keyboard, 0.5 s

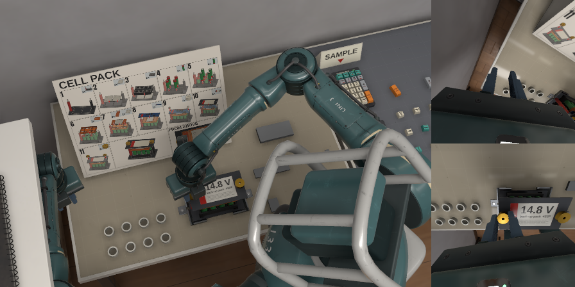R -38 1238 466, 0 100 0, 88 0 47, 22. L -346 1227 438, 0 100 -1, 86 0 50, 26. Base. Camera 2144, 1 90 44, 100 -2 0

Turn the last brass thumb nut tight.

R> e54 x22
